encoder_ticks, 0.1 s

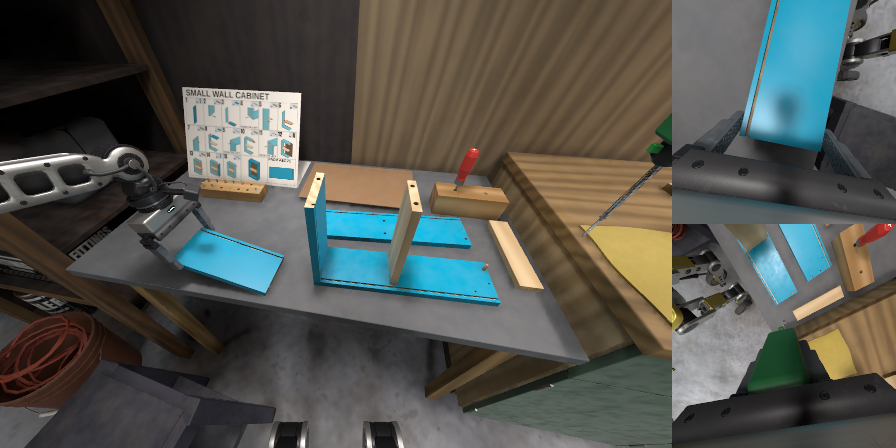R joints 157 63 -126 91 119 -115 141, 360 -383 393, 0 1 -100, 91 -42 0, 42. L joints 90 62 -103 88 -79 75 -79, 462 330 65, -3 -18 -98, -98 22 0, 105. Torso joints 385. Base. Head 0 44. Camera 122 0 462, 72 0 -70, 0 -100 0
3833,2762,614,3088,3399,743,3647,42,3072,2748,879,3051,1146,2898,1153,105,385,0,0,2048,2048,2550

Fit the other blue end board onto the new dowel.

3904,2759,507,3010,3376,735,3530,31,3169,2714,842,3161,1041,2976,1319,94,386,0,0,2048,2048,2549
